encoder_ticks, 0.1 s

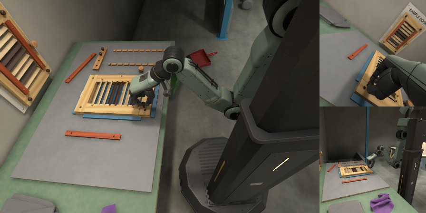R joints -78 0 140 1 -99 -1, 143 420 97, 2 6 -100, 17 98 6, 4, tips 19 41 148, 21 72 150, 8 54 76, -14 51 68. Torso joints 576. Base. Camera -354 314 746, 58 5 -81, -5 -99 -10
1156,2048,3637,2058,919,2033,4,19,41,148,21,72,150,8,54,76,-14,51,68,576,0,0,2048

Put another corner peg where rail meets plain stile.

1165,2038,3625,2073,935,2034,0,20,50,145,23,63,147,8,53,77,-14,51,67,576,0,0,2048
